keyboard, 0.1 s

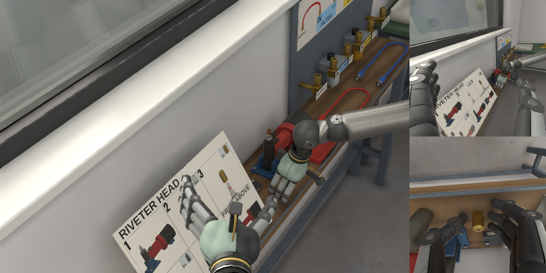R 149 1103 1113, -22 96 14, -58 -1 -82, 32, tips 0 -26 145, 23 30 146, 0 24 147, -23 24 146. L -9 643 634, 1 7 100, 98 21 -2, 126, tips 0 76 145, 23 -74 147, 0 -74 147, -23 -74 147. Base. Camera 1127, -5 62 78, 100 8 0

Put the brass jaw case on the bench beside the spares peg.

R> r2 index 0 -1 0
